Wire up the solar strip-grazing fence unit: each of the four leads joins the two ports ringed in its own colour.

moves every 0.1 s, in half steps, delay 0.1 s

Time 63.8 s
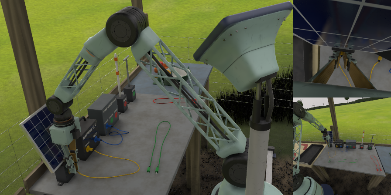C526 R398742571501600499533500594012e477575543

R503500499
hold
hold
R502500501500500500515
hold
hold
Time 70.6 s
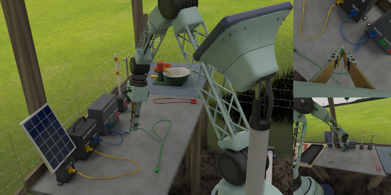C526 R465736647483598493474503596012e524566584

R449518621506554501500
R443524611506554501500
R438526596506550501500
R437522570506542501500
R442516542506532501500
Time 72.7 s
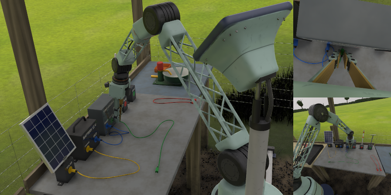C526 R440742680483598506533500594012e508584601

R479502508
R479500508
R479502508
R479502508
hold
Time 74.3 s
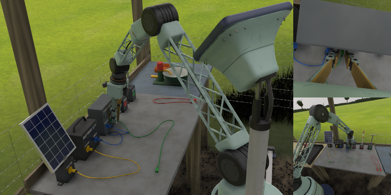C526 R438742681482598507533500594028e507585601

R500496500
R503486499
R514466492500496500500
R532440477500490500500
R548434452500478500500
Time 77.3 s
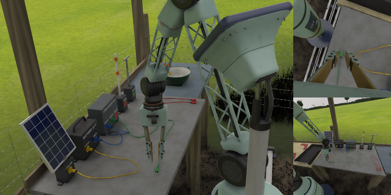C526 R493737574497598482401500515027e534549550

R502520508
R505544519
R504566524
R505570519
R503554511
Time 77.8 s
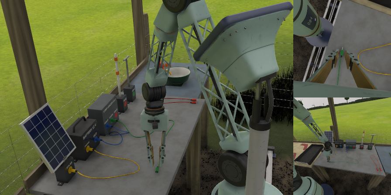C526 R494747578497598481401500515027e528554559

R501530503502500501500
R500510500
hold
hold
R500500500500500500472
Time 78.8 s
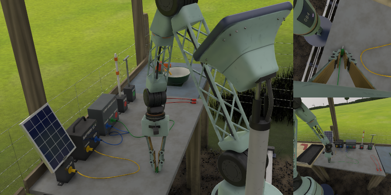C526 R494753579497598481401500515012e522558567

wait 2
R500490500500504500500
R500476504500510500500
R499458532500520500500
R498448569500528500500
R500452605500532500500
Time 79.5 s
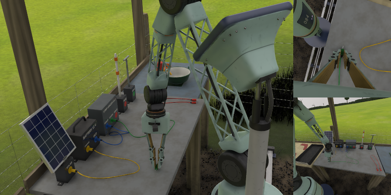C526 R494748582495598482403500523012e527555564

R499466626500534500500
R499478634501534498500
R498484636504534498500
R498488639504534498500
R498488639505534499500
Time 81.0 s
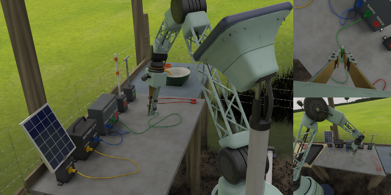C526 R490735686483598490462503592012e537578609

R490508638506536501500
R489510640506536501500
R489508640506536501500
R487512639506536501500
R482514639506536501500
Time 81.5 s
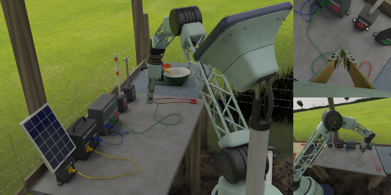C526 R488736723482598496493503600012e535597628

R477518636506534501500
R471522630506532501500
R465524617508532502500
R455522587508528502500
R448516555508520502500
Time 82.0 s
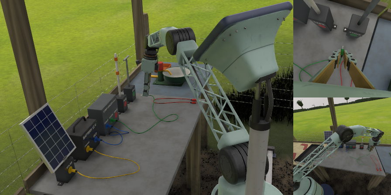C526 R481740757483598501523503597012e531627647

R459510529506512501500
R477504512504506500500
R491502504
hold
R499502502
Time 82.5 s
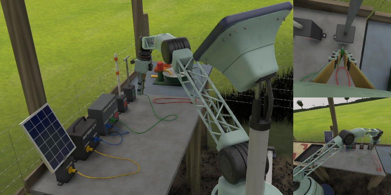C526 R473742764483598506533500594012e525636650

hold
hold
hold
R495500501
R489500503
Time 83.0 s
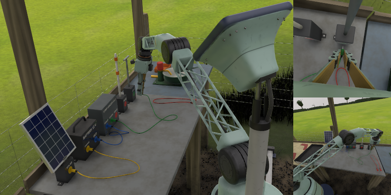C526 R473742765482598506533500594012e526636650

R486500503
R486500503
R484500507
R481500508
R477502507
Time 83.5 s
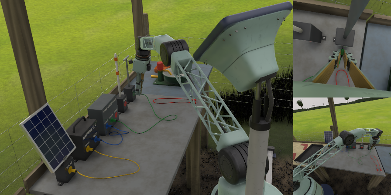C526 R470742765483598506533500594012e523640651

R479500508
R479500508
R480500509
R480500509504502505500
hold
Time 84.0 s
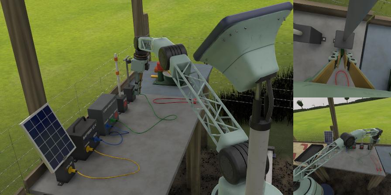C526 R468742766484599504533501595012e522646653

hold
hold
R493500503
R497500501
R500500500
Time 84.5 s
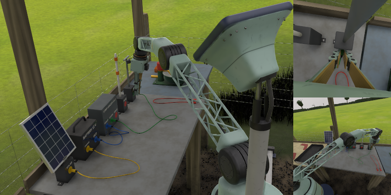C526 R467742766483598505533500594012e522644652

R500500500
hold
hold
R498500499500500500515
hold
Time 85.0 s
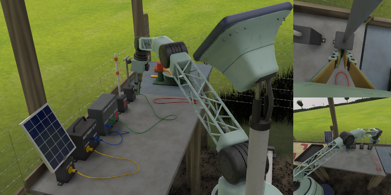C526 R467742766482598506533500594012e522642651

hold
hold
hold
hold
R502496501
R503490499
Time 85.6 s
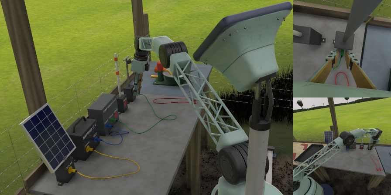C526 R467742766482598506533500594027e522642651

R509472496500506500500
R521450492500514500500
R540440487500534500500
R562448481500558500500
R577462476498574499500
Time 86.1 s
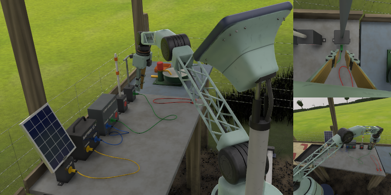C526 R473732765483598510550500587027e525632648

R584474476498578499500
R586486477499578497500
R587492475499578497500
R585494474498578496500
R586498477498578496500
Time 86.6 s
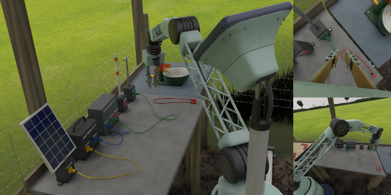C526 R496727758493598519595501531027e535608636

R587502480498578496500
R588502478497580498500
R586504477497580498500
R589506476498580496500
R591510477498582496500
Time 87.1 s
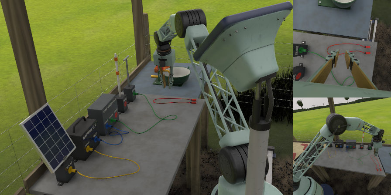C526 R519727752506598518591502459027e541600632

R591512477498582496500
R592510476498582496500
R592512476497582498500
R589516476497582498500
R587520480497580498500
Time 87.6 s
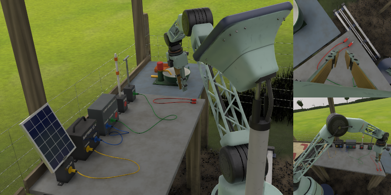C526 R544730746516598508538501407027e549599633

R577522481498574496500
R563524484498560496500
R542522488497544498500
R522516494498526499500
R507510500499512497500
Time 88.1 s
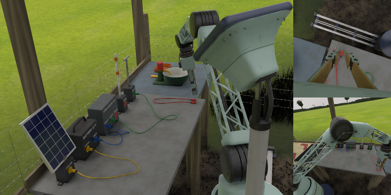C526 R560736742518598497483500402027e558603638

R500504500
hold
hold
hold
hold
R497504501
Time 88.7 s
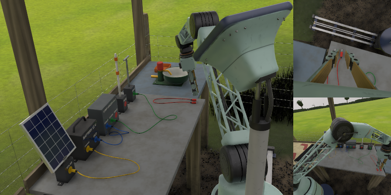C526 R561737742519598496480500402027e558604639

R490522501
R482544503500498500500
R478564506500496500500
R481570505
R487556502502498501500
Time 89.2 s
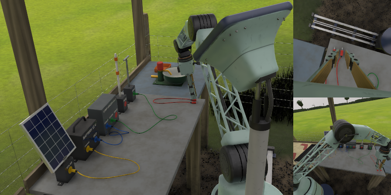C526 R557745742519598496481499402027e556609641

R496530500502498501500
R500506500
hold
hold
R501500498500500500472
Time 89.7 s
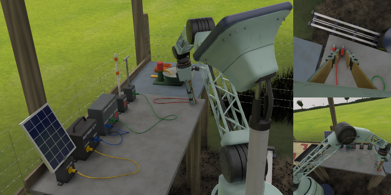C526 R556753743519598496483500402027e555612644

hold
hold
hold
hold
hold
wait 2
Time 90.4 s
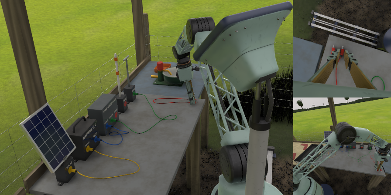C526 R556753742519598497483500402014e555612643

hold
hold
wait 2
R500492500500490500500
R497482501500476500500
R483458497500454500500
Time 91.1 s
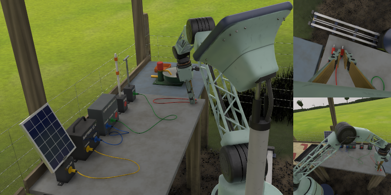C526 R556753743519598497485500401012e555612643

R465440493500434500500
R439438485500422500500
R416454480500420500500
R404470477500420500500
R399476477499420502500
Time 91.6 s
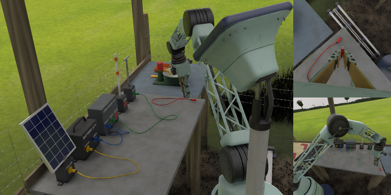C526 R544740739517598508544500410012e549598632

R398484479498418503500
R400488480498418503500
R398494479498420503500
R398496479498420503500
R399498482498420503500
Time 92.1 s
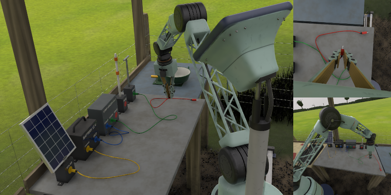C526 R517736733508598518594499465012e539590623

R401502483498422503500
R403508484498424503500
R406510486500424504500
R407512488500426504500
R407514491500426504500
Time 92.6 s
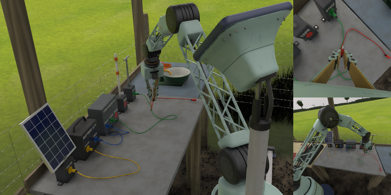C526 R491737728495598518593498536012e531591620

R404518496498426503500
R407524500498426503500
R416522508500434504500
R433514514500446504500
R457506514500464504500
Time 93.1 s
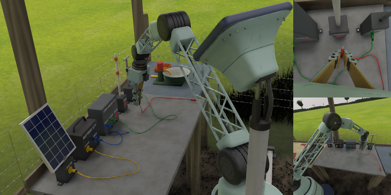C526 R467741727486599510550499586012e521600625

R478504510500480504500
R492502505500492504500
hold
hold
hold
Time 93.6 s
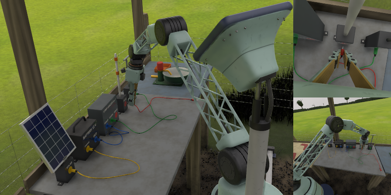C526 R460742729482598506533500594012e519605628

hold
hold
R495500501
R489502503
R488502504
R487500506
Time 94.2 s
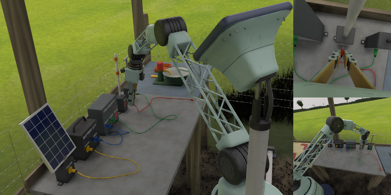C526 R459742729482598506534501594012e519606629

R483498506
R480500507
R480500507
R479500508
R480500507
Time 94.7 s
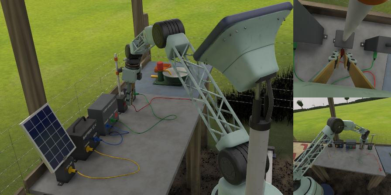C526 R456742731483598505534501594012e516609630

R480500507
hold
hold
R493500503
R497500501
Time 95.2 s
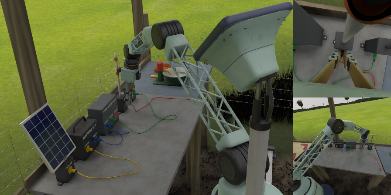C526 R455742731484599505534500594012e515610630

R500500500502500504500
R501500498
hold
hold
R499500497498498499515
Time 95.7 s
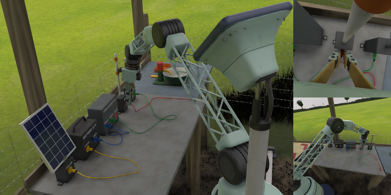C526 R455742731482598507534500594012e516608629

hold
hold
hold
hold
hold
R502496501
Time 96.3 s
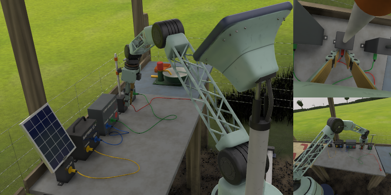C526 R455742731483598506533500594027e516609629

R503488499
R511470497502506501500
R526446495500516500500
R551436496500534500500
R577448500500556500500
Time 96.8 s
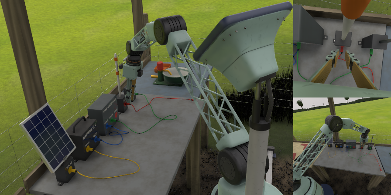C526 R459734730483598508541500591027e518604627

R594468507500572500500
R599480513498578499500
R599488517498578499500
R600494520499578497500
R600498520499578497500
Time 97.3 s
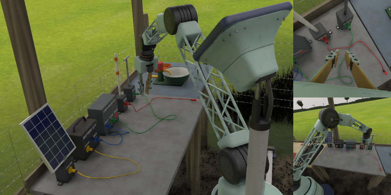C526 R484727733490598517589501546027e530592621

R597500521498578496500
R602500521498578496500
R601504523499580497500
R602506524500582496500
R603508522500582496500
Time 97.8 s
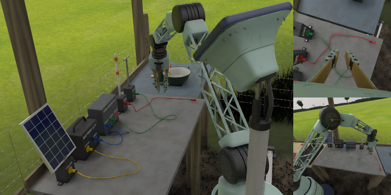C526 R511727739503598518597502474027e538591623

R604510525500582496500
R604512525499582497500
R604514525499582497500
R605514523499580497500
R601516523499580497500
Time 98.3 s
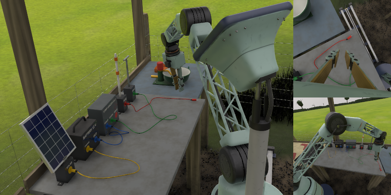C526 R538730746515598510552501415027e547597631

R598520524499578497500
R587522522500572496500
R569524518500558496500
R547522512499542497500
R525518505501522498500
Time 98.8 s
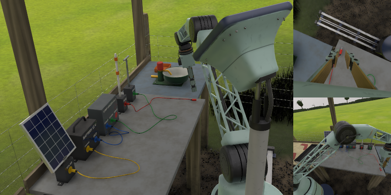C526 R560735751518598498491499400027e558610642

R508508502501510498500
R500502500
R500502500501500498500
hold
hold
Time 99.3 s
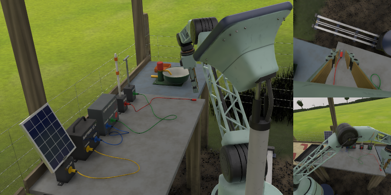C526 R563737752518598497483500401027e559613645

hold
R489522503
R479544504
R476568504
R482572503
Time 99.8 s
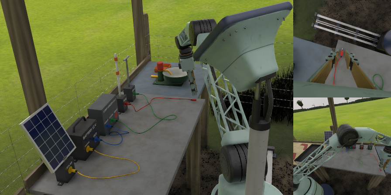C526 R560743752518598496483500401027e558615646

R487556502
R495532501
hold
hold
R500500500
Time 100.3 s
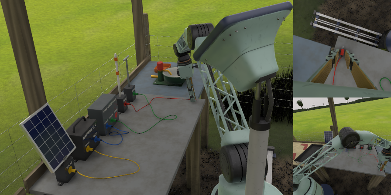C526 R558753753519598496483500401027e556621649

R500500500500500500472
hold
hold
hold
hold
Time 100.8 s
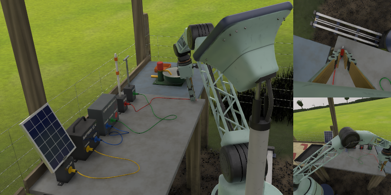C526 R558753753519598497483500401013e556621649

hold
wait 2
R500490500500490500500
R495476497500476500500
R475454483500454500500
R452438467500434500500
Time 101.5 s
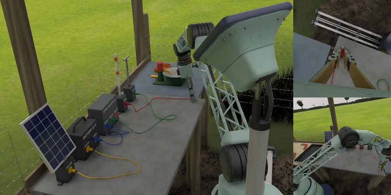C526 R557751752519598498491500400012e556618648

R424442448500422500500
R404458435500420500500
R393472429498420499500
R392476428497420501500
R389484429496420502500
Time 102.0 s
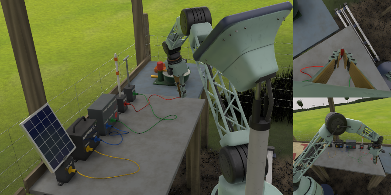C526 R537739738517598513558501418012e546595629

R389490429495420504500
R389494429495420501500
R389496432495420501500
R387498432496420502500
R387500432495418504500
